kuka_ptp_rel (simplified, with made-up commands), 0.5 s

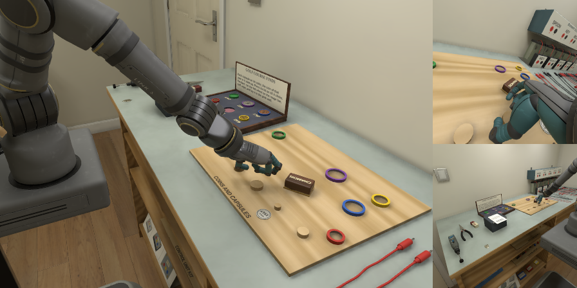R joints 71 31 41 118 19 -3 -9, 491 -212 35, 30 30 -91, 72 -70 0, 25, tips 13 13 91, 14 66 92, 5 37 62. Torso joints 528. Base. Camera 145 -716 456, 37 78 -50, 90 -43 0

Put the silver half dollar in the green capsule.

PTP_REL {A1 14.25, A2 7.41, A3 3.18, A4 -6.48, A5 -6.14, A6 6.20, A7 -5.56}
